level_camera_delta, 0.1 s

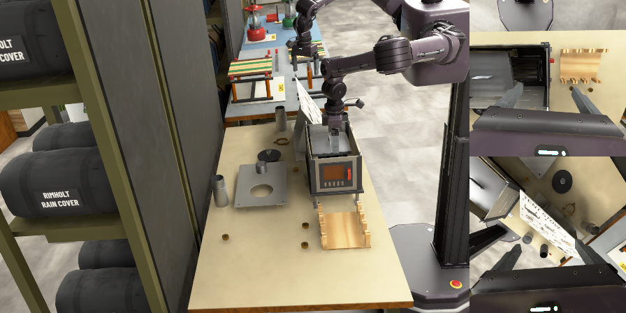R 232 671 1946, 0 100 0, -69 0 72, 110. L 264 784 1439, 0 100 0, -17 0 -98, 100. Base. Camera 1061, -7 48 87, 99 14 0

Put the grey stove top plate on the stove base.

R501500501 L501499501500500500500 B502503496
